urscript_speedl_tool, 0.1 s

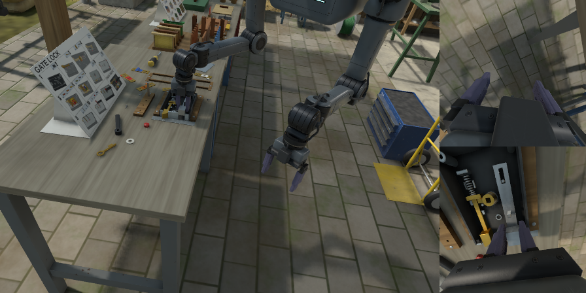R -86 712 1088, 0 100 0, 99 0 -12, 28. L 247 654 653, -12 98 -13, -74 0 67, 94. Base. Camera 761, 6 64 76, 100 -10 0

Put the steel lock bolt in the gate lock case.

speedl(in_tool([0.002, 0.001, 0.031, 0.00, 0.00, 0.00]), a=5) # right
rq_move(254) # right
speedl(in_tool([0.000, 0.000, 0.000, 0.00, 0.00, 0.00]), a=5) # left
rq_move(0) # left
set_base([0.000, 0.000, 0.00])
